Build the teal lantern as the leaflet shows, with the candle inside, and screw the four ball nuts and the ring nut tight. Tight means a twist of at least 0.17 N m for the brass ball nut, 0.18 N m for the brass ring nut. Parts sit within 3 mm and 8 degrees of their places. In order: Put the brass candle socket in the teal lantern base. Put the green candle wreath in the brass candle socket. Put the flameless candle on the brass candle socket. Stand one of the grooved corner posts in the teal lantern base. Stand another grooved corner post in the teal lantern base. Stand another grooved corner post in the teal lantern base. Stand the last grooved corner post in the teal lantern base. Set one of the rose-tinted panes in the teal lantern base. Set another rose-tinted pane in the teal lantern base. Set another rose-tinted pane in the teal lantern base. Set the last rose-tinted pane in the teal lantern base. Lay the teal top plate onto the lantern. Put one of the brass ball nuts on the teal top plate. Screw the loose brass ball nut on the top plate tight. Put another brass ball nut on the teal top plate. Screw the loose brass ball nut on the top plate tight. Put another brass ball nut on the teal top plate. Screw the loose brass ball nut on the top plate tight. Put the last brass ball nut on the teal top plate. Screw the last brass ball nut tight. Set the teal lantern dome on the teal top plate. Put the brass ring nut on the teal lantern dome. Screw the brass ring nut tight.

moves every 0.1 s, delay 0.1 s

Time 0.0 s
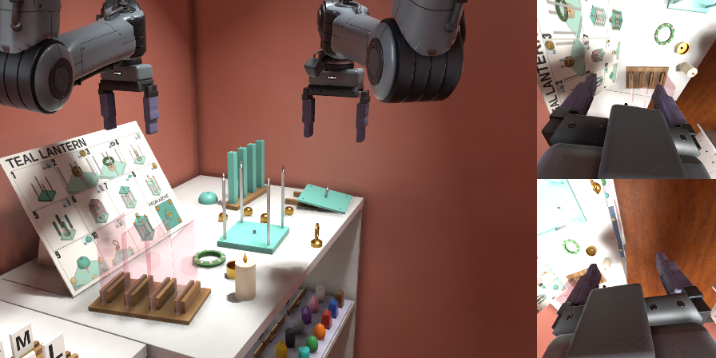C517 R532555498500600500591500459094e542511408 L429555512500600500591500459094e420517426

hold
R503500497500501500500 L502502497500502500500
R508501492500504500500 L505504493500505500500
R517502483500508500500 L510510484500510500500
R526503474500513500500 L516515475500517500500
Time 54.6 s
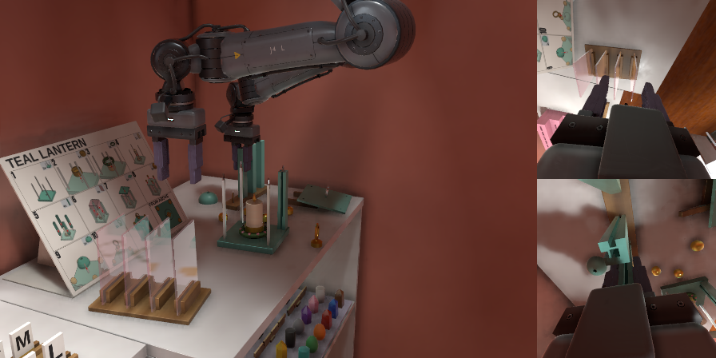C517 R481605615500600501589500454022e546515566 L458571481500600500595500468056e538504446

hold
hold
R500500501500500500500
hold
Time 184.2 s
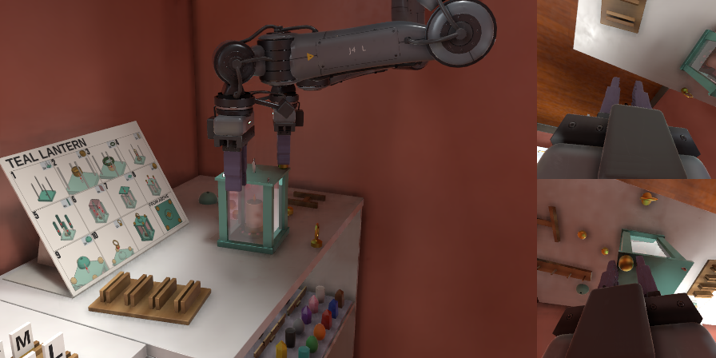C517 R509582554500600500509500400032e584517580 L485572472500600500520500598024e571504453

R501483500499458499500e502497522
R500484502499458499510e505497515
R501490509500458500500e511498508
R503497516500458500500e518498499
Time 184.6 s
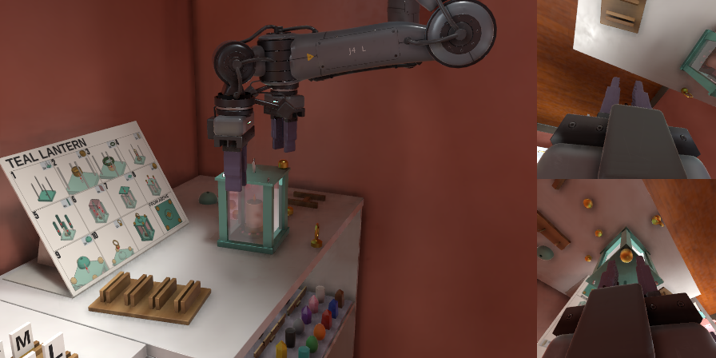C517 R509574555501600500568500427032e585516591 L485572472500600500520500598024e571504453

R505503521499458500500e523498492
R504505524499458500500e524497487
R504507525500458500500e522497485
R504510525500458501500e519497484
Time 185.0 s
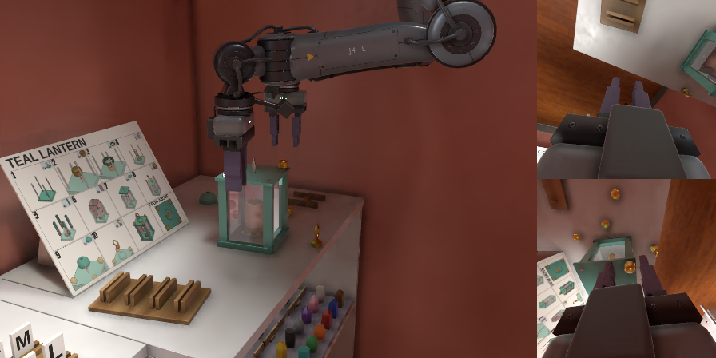C517 R511575563501600500599499484042e594515588 L485572472500600500520500598024e571504453

R504513522500458501500e515498482
R504516518500458500500
R503519516500457500500
R502522514500457500500
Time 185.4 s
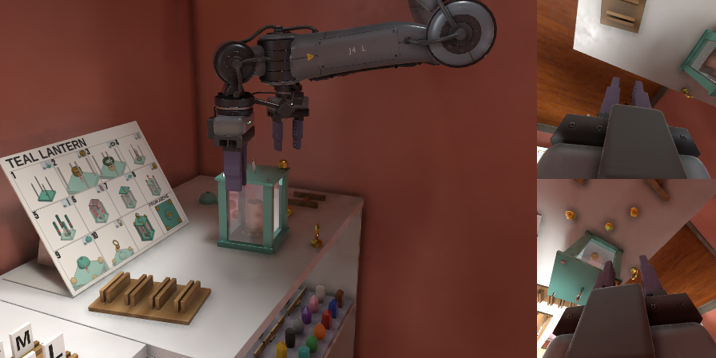C517 R512579572500600500592500540042e601514580 L485572472500600500520500598024e571504453

R502524512501458500500
R501524512500458501500
R502524513500458501500
R502524512500458500500
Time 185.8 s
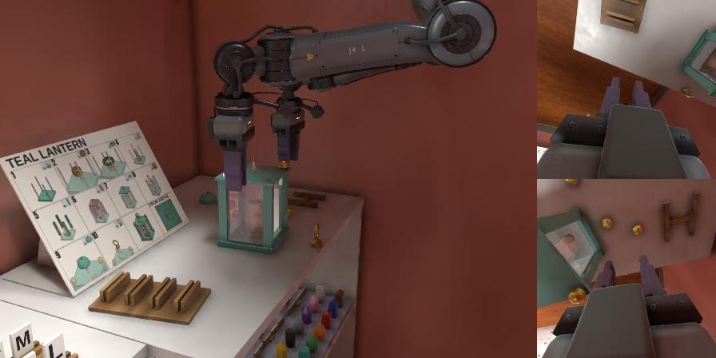C517 R513589578500600501547499588042e601514577 L485572471500600500520500598024e571504453

R502524513500458500500
R501525511500460500500e491501525
R502532509500468500500
R501536507500478500500
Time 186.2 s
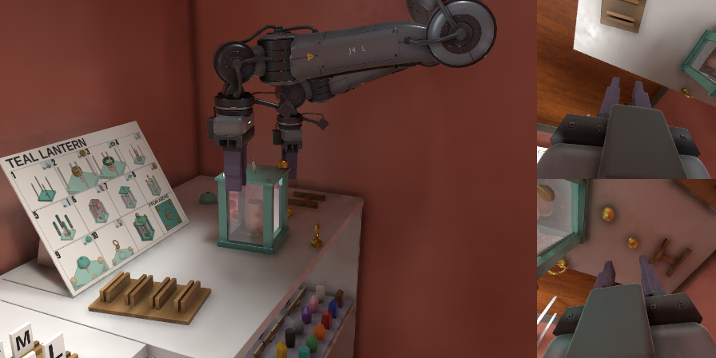C517 R514602584500600500477500597042e598515585 L485572471500600500520500598024e571504453

R501530503499488500500
R500520501
R500511500
hold
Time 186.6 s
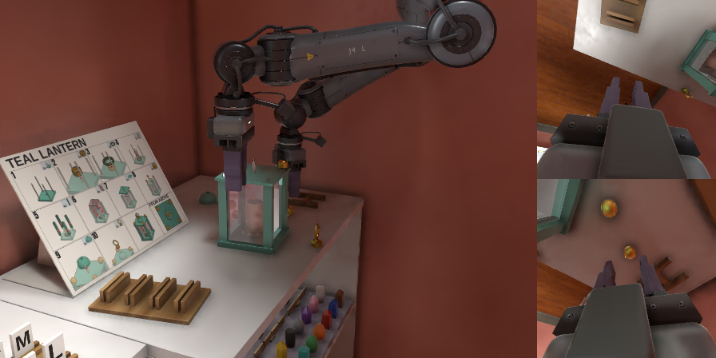C517 R514614586500600500456500590042e592515591 L485572472500600500520500598024e571504453

hold
hold
R500506502
R500514504
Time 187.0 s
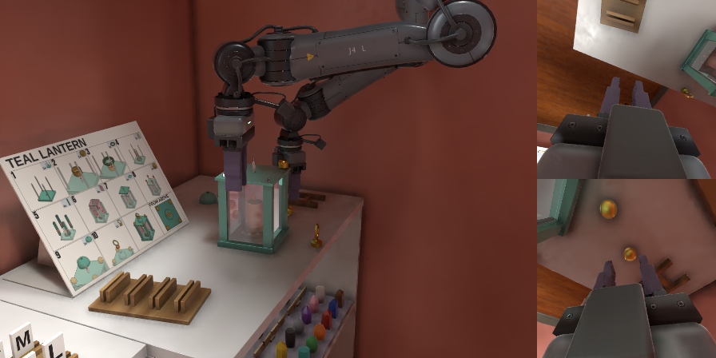C517 R514616586500600500456500590042e591515592 L485572472500600500520500598024e571504453

R500521504
R499526503
R500522502
R500514501501500501472
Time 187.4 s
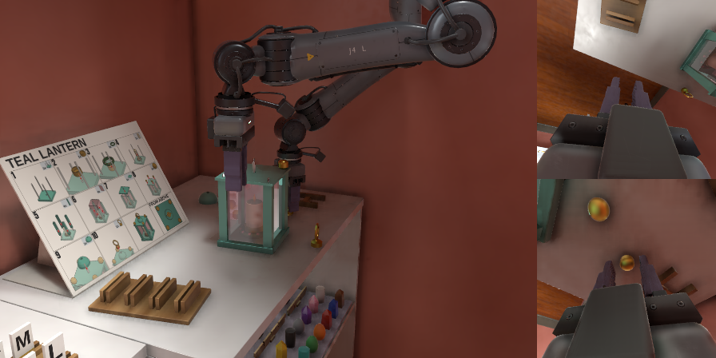C517 R514626588500600500456500590042e586516592 L485572472500600500520500598024e571504453

R500507500
R500503499500500500500
hold
hold
